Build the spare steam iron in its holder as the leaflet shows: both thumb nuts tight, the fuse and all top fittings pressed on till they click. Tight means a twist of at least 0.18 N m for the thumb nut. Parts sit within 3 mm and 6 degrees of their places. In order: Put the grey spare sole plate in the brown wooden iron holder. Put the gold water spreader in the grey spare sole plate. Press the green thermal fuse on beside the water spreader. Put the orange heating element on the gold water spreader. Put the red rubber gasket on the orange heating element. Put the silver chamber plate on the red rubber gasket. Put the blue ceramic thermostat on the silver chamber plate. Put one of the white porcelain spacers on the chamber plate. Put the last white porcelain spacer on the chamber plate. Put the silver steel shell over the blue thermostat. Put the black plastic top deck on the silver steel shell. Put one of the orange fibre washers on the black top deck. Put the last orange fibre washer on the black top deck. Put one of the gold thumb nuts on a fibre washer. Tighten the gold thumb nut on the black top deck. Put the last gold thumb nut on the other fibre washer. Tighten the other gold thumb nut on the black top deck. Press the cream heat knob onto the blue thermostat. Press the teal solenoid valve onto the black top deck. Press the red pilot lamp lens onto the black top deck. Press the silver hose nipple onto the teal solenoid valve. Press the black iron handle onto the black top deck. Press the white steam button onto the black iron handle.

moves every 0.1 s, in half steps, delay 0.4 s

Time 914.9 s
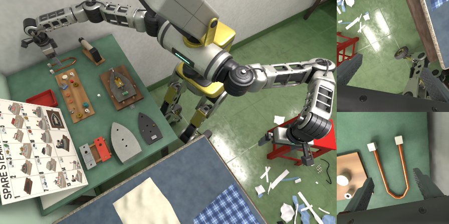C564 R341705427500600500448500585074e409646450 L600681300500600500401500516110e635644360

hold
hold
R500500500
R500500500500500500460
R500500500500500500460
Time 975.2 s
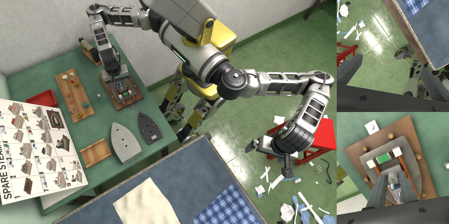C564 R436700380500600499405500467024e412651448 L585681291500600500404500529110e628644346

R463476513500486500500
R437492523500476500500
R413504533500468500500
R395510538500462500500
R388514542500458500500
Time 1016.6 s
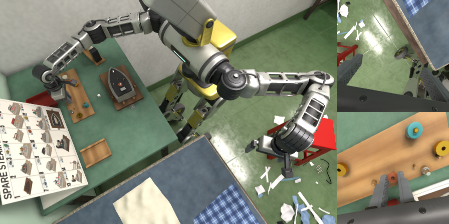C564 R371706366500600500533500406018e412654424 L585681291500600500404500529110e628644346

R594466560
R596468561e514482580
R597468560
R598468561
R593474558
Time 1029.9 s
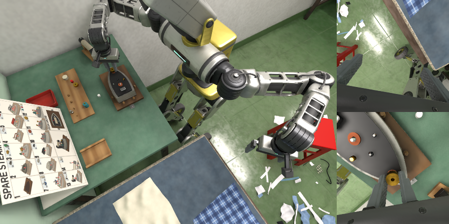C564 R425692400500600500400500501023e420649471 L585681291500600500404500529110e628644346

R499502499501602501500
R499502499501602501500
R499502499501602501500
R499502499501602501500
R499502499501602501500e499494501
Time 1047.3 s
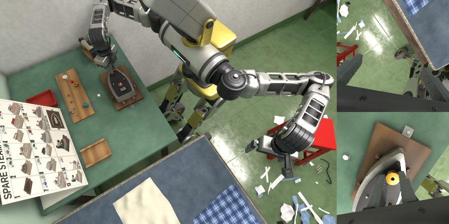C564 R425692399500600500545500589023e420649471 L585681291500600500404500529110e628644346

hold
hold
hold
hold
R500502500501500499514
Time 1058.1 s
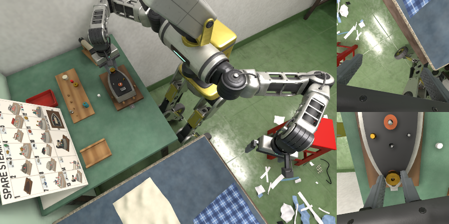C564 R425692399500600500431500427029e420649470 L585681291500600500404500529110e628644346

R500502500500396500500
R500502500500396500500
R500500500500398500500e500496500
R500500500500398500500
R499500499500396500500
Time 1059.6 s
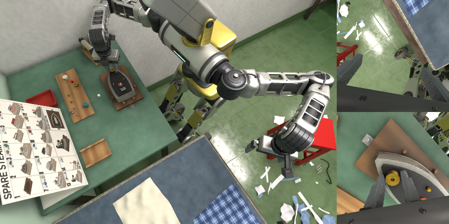C564 R425692399500600500600500494029e420650470 L585681291500600500404500529110e628644346

R500500500500534500500
R500500500500574500500
R500500500500594500500
R500500500500598500500e500492500
R500500500500600500500
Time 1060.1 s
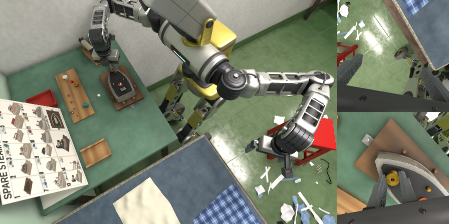C564 R425692399500600500600500494023e420650470 L585681291500600500404500529110e628644346

R500500500500600500500
R500500500500600500500
R500500500500600500500
R501500499500598500500
R501500499500598500500
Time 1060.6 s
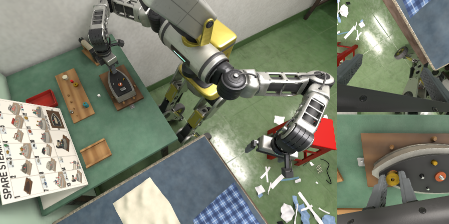C564 R424692399500600500570500428023e420649471 L585681291500600500404500529110e628644346

R501500499500600500500
R501500499500600500500e500494500
R501500499500600500500
R500500497500600500500
R500500497500600500500
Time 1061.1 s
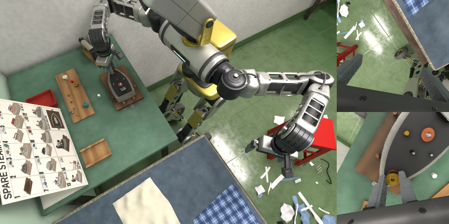C564 R424692400500600500474500404023e420650471 L585681291500600500404500529110e628644346

R500500497500600500500
R500500497500600500500
R500500497500596500500
R500500497500566500500
R500500497500528500500
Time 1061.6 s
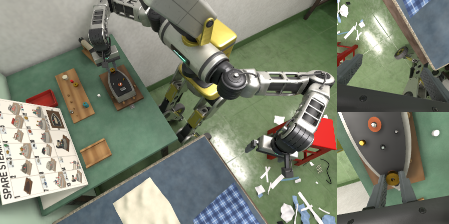C564 R425692400500600500406500465023e420649471 L585681291500600500404500529110e628644346

Re499492499
hold
hold
R499500499500528500500
R499500499500556500500
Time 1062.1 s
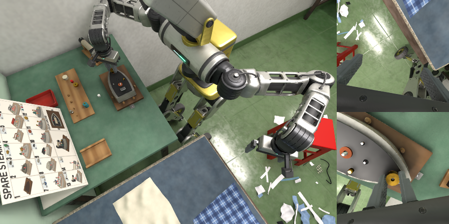C564 R425692400500600500405500530023e420650471 L585681291500600500404500529110e628644346

R499500499500568500500
R499500499500570500500
R499500499500570500500
R499500499501568501500
R499500499501568501500
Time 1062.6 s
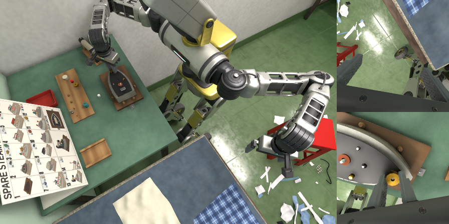C564 R425692400500600500413500549023e420649471 L585681291500600500404500529110e628644346

R499500499500570500500
R499500499500570500500
R499500499500570500500
R499500499499570501500
R499500499500570503500e500492503
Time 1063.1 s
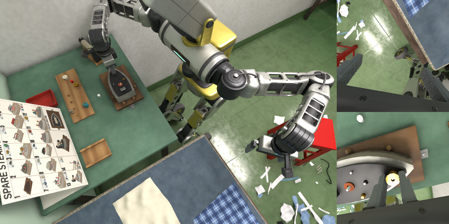C564 R425692400500600500460500591023e420649470 L585681291500600500404500529110e628644346

R499500499501570501500
R499500499500566500500
R500500500499542499500
R499500499500516500500
hold
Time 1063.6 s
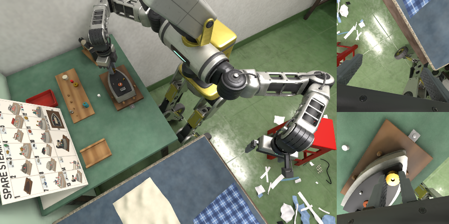C564 R425692399500600500516500599023e420649471 L585681291500600500404500529110e628644346

R499500499500502500500
R499500499500502500514
R499500499500502500506
hold
hold
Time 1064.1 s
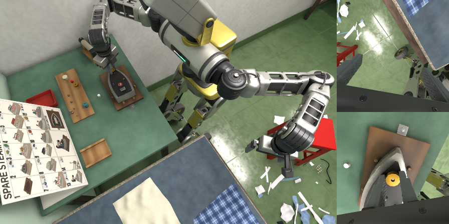C564 R425693400500600500551500586024e420648471 L585681291500600500404500529110e628644346

R501498501
R501490501
R500480500500498500500
R494476497500492500500
R486476497500480500500
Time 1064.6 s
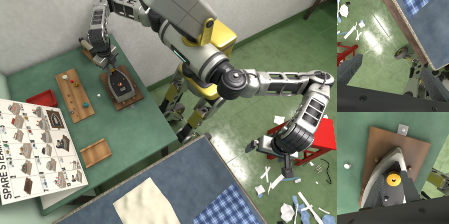C564 R424692399500600500552500586030e420648470 L585681291500600500404500529110e628644346

R475484496500462500500
R465494495500446500500
R455502493500432500500
R448506491500424500500
R446510493500420500500
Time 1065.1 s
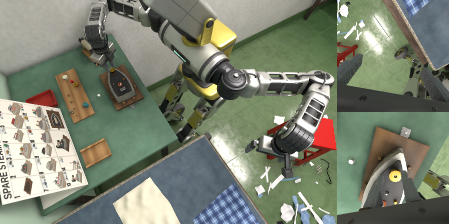C564 R422687399500600500542500591030e419647470 L585681291500600500404500529110e628644346

R446510493500418500500
R446510493499418501500
R446512493499420501500e495500489
R446514493500420500500e492496483
R445512491500418500500
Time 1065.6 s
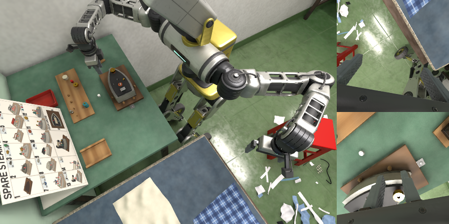C564 R411688397500600500483500599030e418648467 L585681291500600500404500529110e628644346

R447512490499418501500
R448514491499418501500
R446514493500418500500
R445514491500420500500
R445512491499420501500
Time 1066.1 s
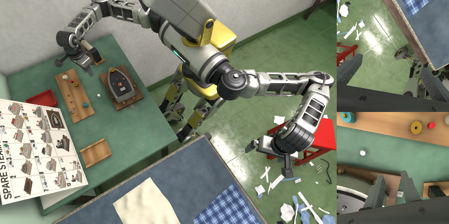C564 R394691394501600500415500552030e416649463 L585681291500600500404500529110e628644346

R448512491499420501500
R452512493500426500500
R459510494500436500500
R470506495499452501500
R480504497500470503500
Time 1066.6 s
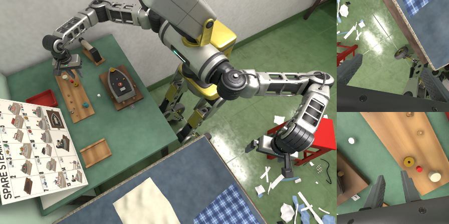C564 R379695392500600500402500479030e414650456 L585681291500600500404500529110e628644346

R490502498501484501500
hold
hold
R500516500499502501507
R500532500
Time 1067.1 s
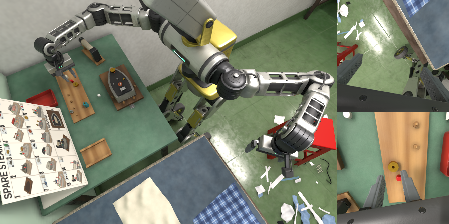C564 R371697391500600500421500438030e412651449 L585681291500600500404500529110e628644346

R500550500500500500500
R500556500
R501548499
R500532500
R500516500
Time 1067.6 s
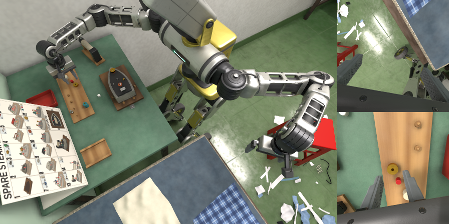C564 R371701391500600500422500437037e412652450 L585681291500600500404500529110e628644346

hold
hold
hold
R500498500500500500463
hold
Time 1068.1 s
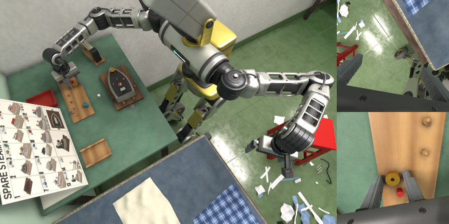C564 R371711391500600500423500437037e413656450 L585681291500600500404500529110e628644346

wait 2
R500494500
R500486500
R514474498500490500500
R536466494500472500500
R560460491500454500500
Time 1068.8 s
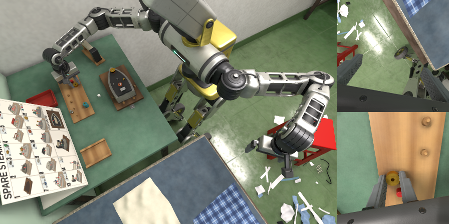C564 R371711391500600500423500437024e413656450 L585681291500600500404500529110e628644346

R584458484500436497500
R600458483500424497500e505482523
R605460484501420499500e502482514
R607464482501418499500e500486503
R608466481500416497500
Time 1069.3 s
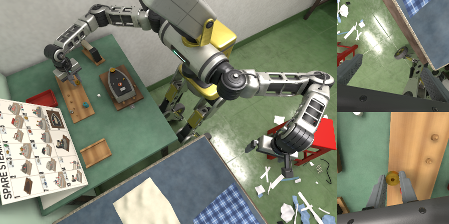C564 R378704389499600500437499423024e413653453 L585681291500600500404500529110e628644346

R608464481500416497500
R608466481501418499500
R603472481500422500500
R592478485500428497500
R574488488500442497500
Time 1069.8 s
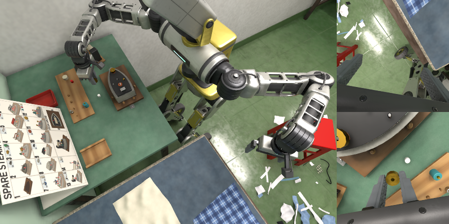C564 R403694385499600500499500400024e414650456 L585681291500600500404500529110e628644346

R550502489501462499500
R527506494500478500500
R511504498
hold
R500500500
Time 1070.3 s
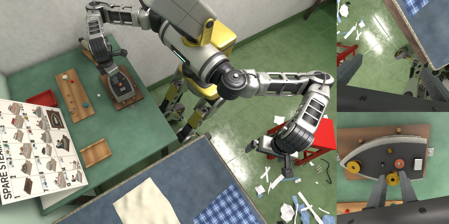C564 R432687381500600500569500427024e412648448 L585681291500600500404500529110e628644346

hold
R500502500
R500506500
R500510500
R500510500
R500510500
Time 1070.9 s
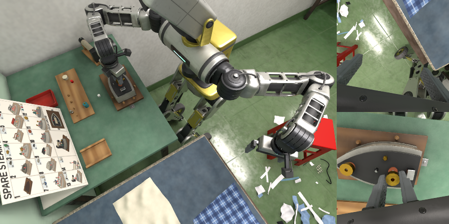C564 R436688380500600500576500434024e411649446 L585681291500600500404500529110e628644346

R500508500
R500506500
R500506500
R500508500
R500508500
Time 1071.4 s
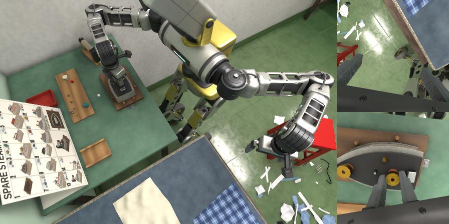C564 R436690380500600500575500434024e411650446 L585681291500600500404500529110e628644346

R500506500
R500508500
R500510500
R500500500
hold
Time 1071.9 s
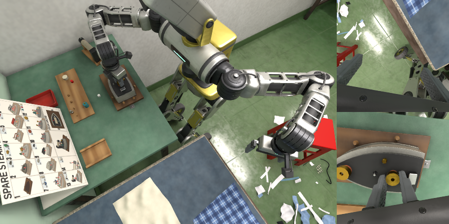C564 R436692380499600500576500434024e412650446 L585681291500600500404500529110e628644346

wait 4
R500500500500546497500
R500500500499592499500
R500500500500606500500
R500500500500608500500
R501500499500608500500
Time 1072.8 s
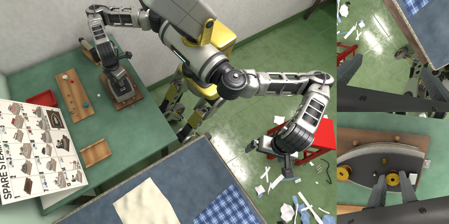C564 R436692380500600500575500434024e412650446 L585681291500600500404500529110e628644346

R500500497500608500500e500494497
R500500497500608500500
R500500497500608500500
R500500497500608500500
R500500497500610500500
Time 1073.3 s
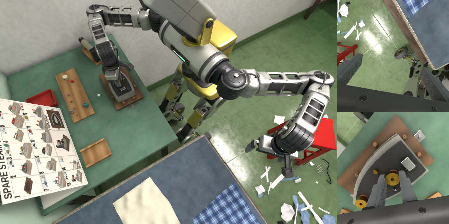C564 R436692380500600500490500400024e412651447 L585681291500600500404500529110e628644346

R500500497500610500500e500492497
R500500497500608500500
R499500496499608501500
R499500496499608501500
R497500497500608500500
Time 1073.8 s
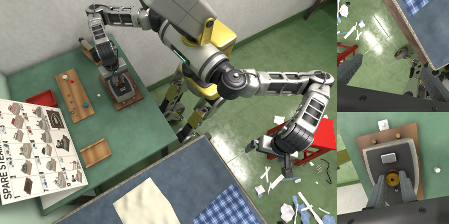C564 R436692380500600500410500457024e412650447 L585681291500600500404500529110e628644346

R497500497500610500500
R497500497499610501500e500492503
R497500497499608501500
R497502497500608500500
R497502497501610501500
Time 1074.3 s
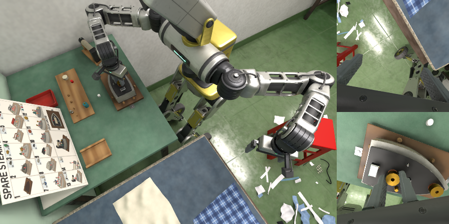C564 R436692380500600500416500555024e412649447 L585681291500600500404500529110e628644346

R497502497501610501500
R496502498500608500500
R497500500500608500500
R497502500501602501500e500492497
R497500500501564501500
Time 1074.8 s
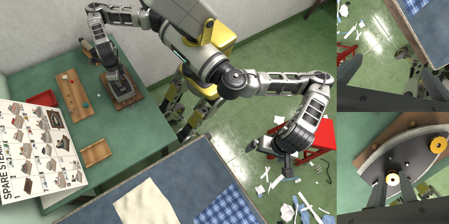C564 R436692380501600500494500600024e412649447 L585681291500600500404500529110e628644346

hold
R497500500500504500500
hold
R499502499500500500514
R497502500500500500505
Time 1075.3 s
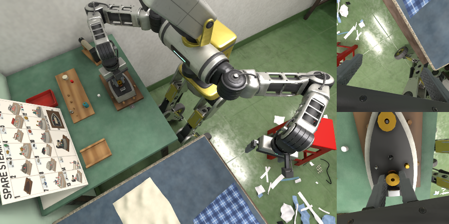C564 R436692380500600500579500562024e412648447 L585681291500600500404500529110e628644346

hold
hold
hold
hold
R500500500500492500500
R500498500500456500500
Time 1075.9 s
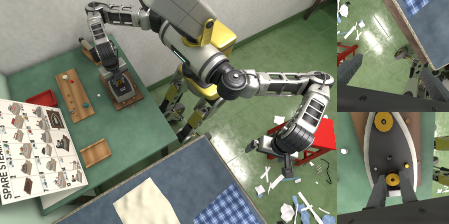C564 R436692380501600500581500558024e412648447 L585681291500600500404500529110e628644346

R500498500500418500500
R501500499500400500500
R500500500500396500500
R500500500500396500500
R500500500499398501500e500498503
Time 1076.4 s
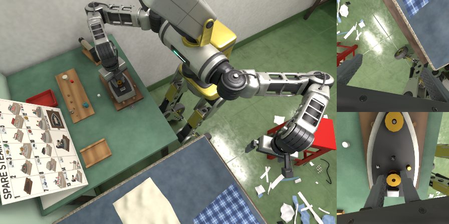C564 R436692380500600500566500575029e412648447 L585681291500600500404500529110e628644346

R500500500499398501500
R500500500500396500500
R500500500501396499500
R500500500500398500500
R500500500500398500500e500494503
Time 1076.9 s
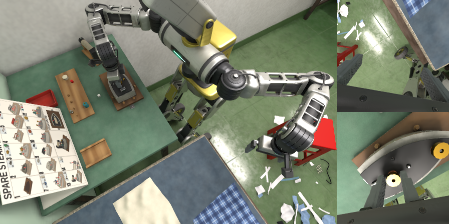C564 R436692380500600500475500597029e412649447 L585681291500600500404500529110e628644346

R500500500500396500500
R500500500499396499500
R500500500500398500500
R500500500500398500500
R500500500500398500500
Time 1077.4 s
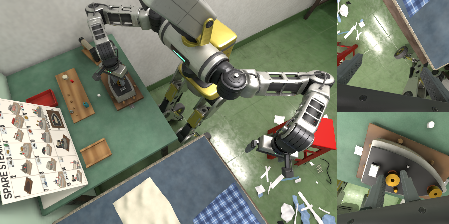C564 R436692380500600500409500542029e412649447 L585681291500600500404500529110e628644346

R500500500500398500500
R500500500500396500500
R500500500500396500500
R500500500500398500500
R500500500500398500500
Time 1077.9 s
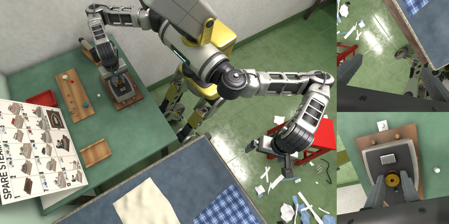C564 R436692380500600500420500441029e412650447 L585681291500600500404500529110e628644346

R500500500500396500500e500496500
R500498500501396499500
R500498500501398499500
R500500500500398500500
R500502500500396500500
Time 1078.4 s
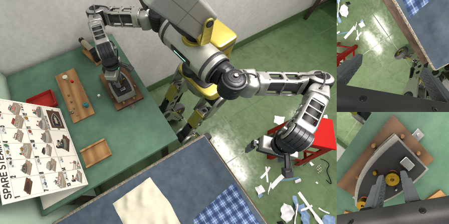C564 R436692380500600500505500400029e412651447 L585681291500600500404500529110e628644346

R500500500500396500500
R500498500500398500500
R500500500500398500500e500496497
R500500500500404500500
R500500500500440500500
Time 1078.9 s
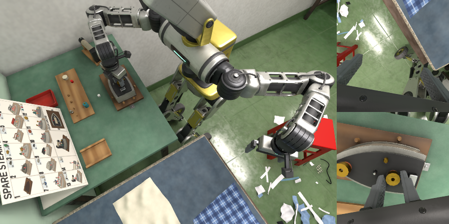C564 R436692380500600500586500449029e412651446 L585681291500600500404500529110e628644346

hold
R500500500
R500500500500500500500
hold
R500500500500500500471
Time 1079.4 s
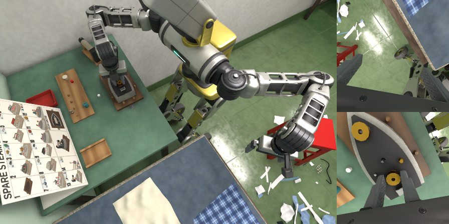C564 R436692380500600500598500521029e412651446 L585681291500600500404500529110e628644346

hold
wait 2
R499500499500508500500
R499500499500544500500
R499500499500582500500
R499500499500600500500
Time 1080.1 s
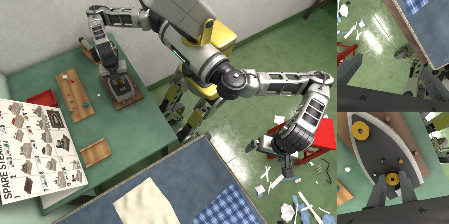C564 R436692380500600500598500521024e412651446 L585681291500600500404500529110e628644346

R500500500499604501500
R500500500499604501500e501492501
R500500500500604500500
R500500500500604500500
R499500499500604500500
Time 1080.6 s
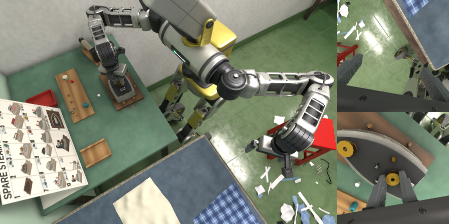C564 R436692380500600501596500471024e412651446 L585681291500600500404500529110e628644346

R499500499500602500500
R499500499500602500500
R500500497500604500500e499492501
R500500497500604500500
R500500497500602500500
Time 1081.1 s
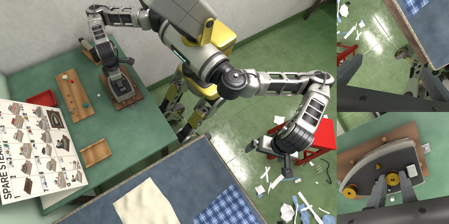C564 R436692380500600500528500404024e412651447 L585681291500600500404500529110e628644346

R500500497500602500500
R500500497500604500500
R500500497500604500500
R500500497500604500500
R500500497500602500500
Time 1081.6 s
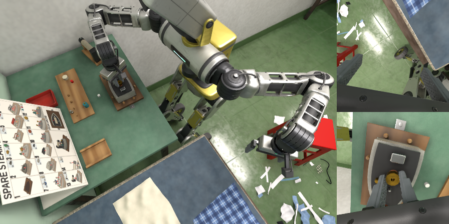C564 R436692380500600500437500423024e412650447 L585681291500600500404500529110e628644346

R500500497500602500500e500492497
R497500497499604501500
R497500497499604501500
R497500497499604501500
R497500497500604500500
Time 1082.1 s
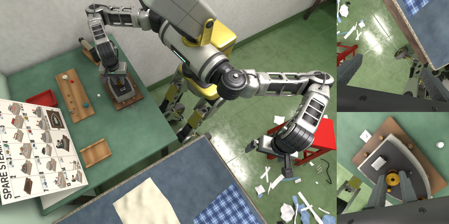C564 R436692380500600500400500510024e412650447 L585681291500600500404500529110e628644346

R497500497501602501500
R497500497501602501500
R499500499501604501500e499494501
R499500499500604500500
R499500499500604500500
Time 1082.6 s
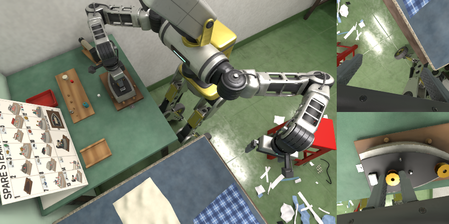C564 R436692380500600500453500588024e412649447 L585681291500600500404500529110e628644346

R499500499501604501500
R499500499501596501500
R499500499500560500500
hold
hold
